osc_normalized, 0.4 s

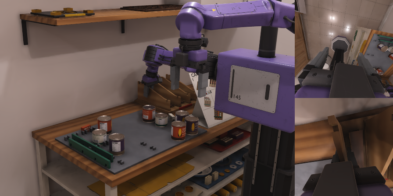R -118 -807 953, 0 -21 -98, -100 -1 0, 23. L 489 -17 1288, 0 0 -100, 0 -100 0, 94. Base. Camera 1297 630 1599, -67 -68 -31, -72 70 1

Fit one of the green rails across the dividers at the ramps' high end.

[-0.004, -0.001, 0.367, 0.000, 0.000, 0.000, 0.51, 0.000, 0.000, 0.000, 0.000, 0.000, 0.000, -1.00, 0.000, 0.000, 0.000]
